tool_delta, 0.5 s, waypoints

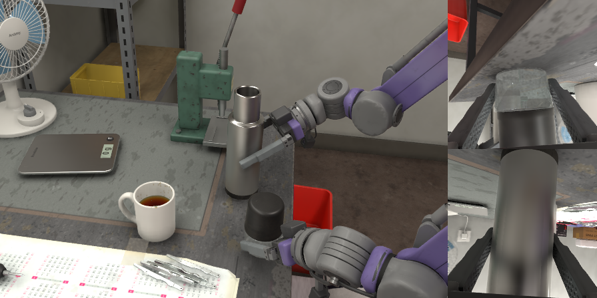R 49 539 791, -86 42 -28, 31 0 -95, 73. L 98 627 622, -41 57 71, -87 0 -50, 74. Camera 1398, 2 56 83, 100 -3 0

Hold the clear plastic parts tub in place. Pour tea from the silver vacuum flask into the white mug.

R501500500500500500490 L500500500500500500495
